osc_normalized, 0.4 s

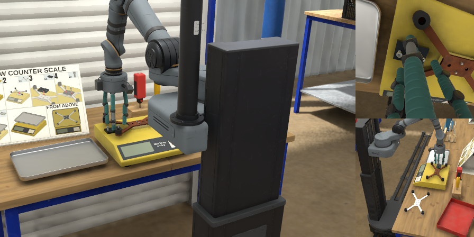R 531 136 104, 1 -1 -100, 87 -50 1, 62. Base. Camera -965 716 768, 80 -46 -37, -49 -87 3

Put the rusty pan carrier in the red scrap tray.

[-0.267, 0.053, 0.203, 0.003, 0.008, -0.013, 0.35, 0.000, 0.000, 0.000]
